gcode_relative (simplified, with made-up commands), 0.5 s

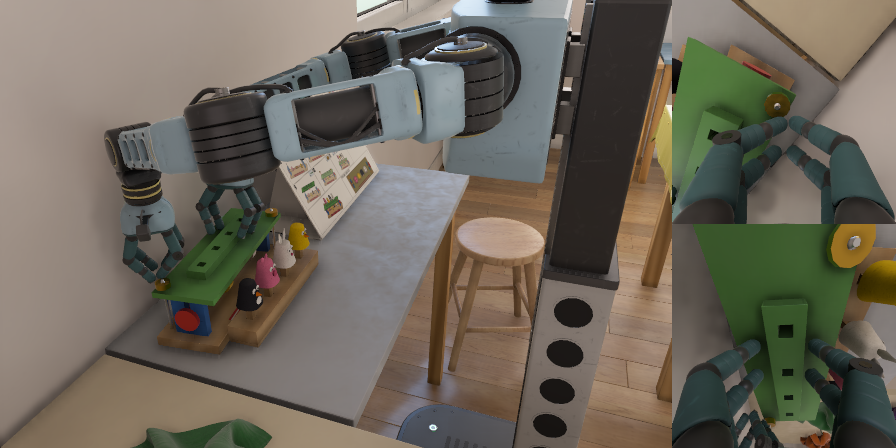R 515 104 124, -3 24 -97, -100 -8 1, 49, tips 19 -32 131, 19 33 131, -19 32 131, -19 -32 131. L 557 271 123, 1 0 -100, 82 57 0, 1, tips 18 12 130, 19 -4 127, -19 -10 130, -19 11 130. Base. Camera -39 902 631, 34 -81 -47, -93 -37 -3

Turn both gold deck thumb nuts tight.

T1 G91 G1 X0.5 Y3.5 Z10.7 A-0.2 B0.5 C0.1 S50.3
T1 M100 (index) 0.0 -1.3 -0.7
T2 G91 G1 X4.2 Y-4.5 Z3.1 A-0.3 B-0.4 C-0.1 S21.8
T2 M100 (index) 0.0 -9.6 2.2
M100 (base) -0.2 0.1 0.1
